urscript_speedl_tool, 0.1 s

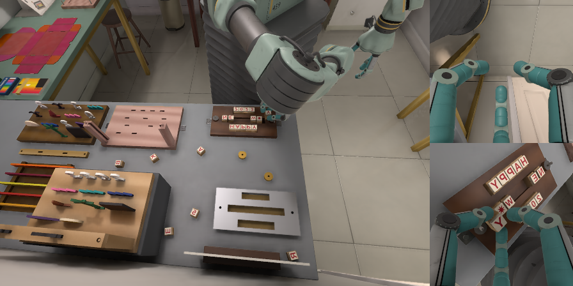R 145 572 438, -62 78 -8, -32 -16 93, 24, tips 0 -21 146, 15 8 145, -18 11 146. L 470 531 580, 0 100 0, 90 0 43, 39, tips 0 27 147, 24 -13 147, -23 -14 147. Base. Camera 640, -6 87 49, 100 7 0

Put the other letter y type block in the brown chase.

speedl(in_tool([-0.001, 0.003, 0.004, -0.01, 0.03, 0.04]), a=5) # right
rq_move(240) # right
set_thumb([0.000, 0.000, 0.000]) # right
set_index([0.000, 0.000, 0.000]) # right
set_middle([0.000, 0.000, 0.000]) # right
speedl(in_tool([0.000, 0.000, 0.000, 0.00, 0.00, 0.00]), a=5) # left
rq_move(187) # left
set_thumb([0.000, 0.000, 0.000]) # left
set_index([0.000, 0.000, 0.000]) # left
set_middle([0.000, 0.000, 0.000]) # left
set_base([0.000, 0.000, 0.00])
